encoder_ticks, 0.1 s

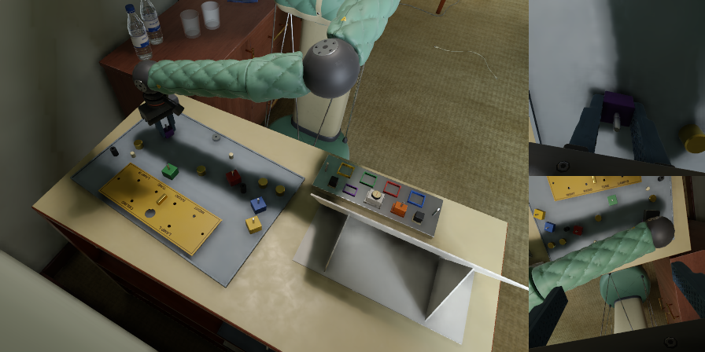R joints 115 35 -93 101 -68 97 -113, 736 -83 1364, 0 0 -100, 0 -100 0, 110. L joints 82 7 -106 88 82 -73 158, 710 -197 854, 0 0 -100, 96 -26 0, 29. Torso joints 760. Camera 1184 457 1660, -49 -30 -82, -53 85 1
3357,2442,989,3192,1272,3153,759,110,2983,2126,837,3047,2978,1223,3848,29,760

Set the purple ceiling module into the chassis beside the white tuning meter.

3357,2442,989,3193,1272,3153,760,110,2995,2131,850,3059,2988,1208,3850,1,760
